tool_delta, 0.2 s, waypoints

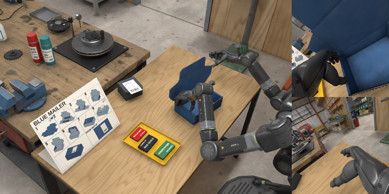R 419 1132 1577, -89 47 -1, -2 0 100, 96, tips 15 -12 123, 21 106 124, 4 106 126, -13 107 122, -28 104 102. L 226 1200 1233, 0 100 1, 71 1 -70, 60, tips 15 -9 124, 21 -84 125, 4 -85 125, -12 -85 121, -27 -85 110. Base. Camera 2093, 0 68 74, 100 0 0

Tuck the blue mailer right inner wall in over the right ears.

R500500499t501499501i500500500m500500500r500500500l500500500 L500501511499500500499t500499500i500500500m500500500r500500500l500498499 B500500500
